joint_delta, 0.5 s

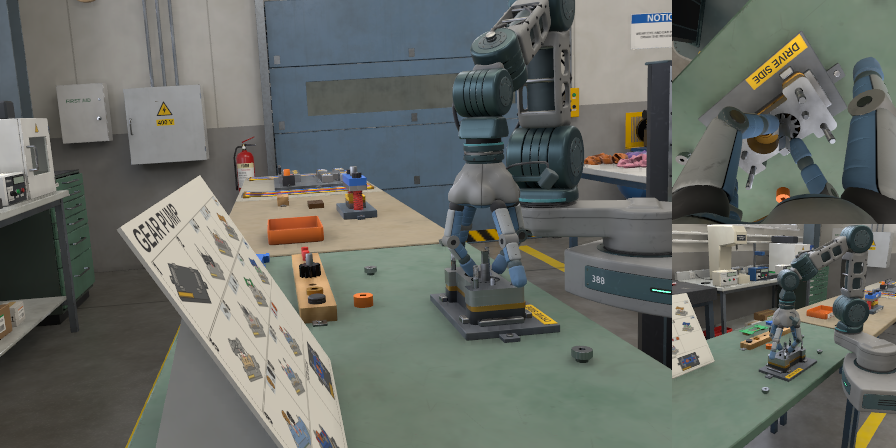R joints 58 -76 -6 134 1 52 39, 395 -68 938, 1 -1 -100, 92 -38 1, 23, tips 0 -21 157, 106 0 152, 0 21 157, -106 0 152. Torso joints 571. Base. Camera 1162 625 1177, -57 -81 -16, -81 58 -6

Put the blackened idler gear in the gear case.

R500508457457503586488499t500500500i518500486m500500500r482500487 B500500500
